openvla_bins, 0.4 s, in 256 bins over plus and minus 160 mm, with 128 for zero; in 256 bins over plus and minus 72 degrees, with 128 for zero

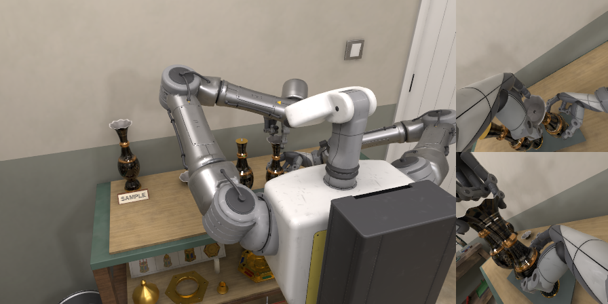R 180 77 1282, -74 61 -28, -58 -38 72, 61, tips 12 10 134, 26 85 135, 7 89 135, -11 47 60. L 175 -42 1213, 3 88 48, 40 43 -81, 37, tips 12 -13 134, 17 -86 136, 7 -47 77, -11 -44 68. Base. Camera 1593, -3 -88 -48

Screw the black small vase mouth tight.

128 128 128 128 128 128 115 128 127 128 128 128 128 128 128 128 128 128 128 128 130 127 129 178 155 53 129 126 127 128 128 128 128 128 126 128 127 124 128 128 128
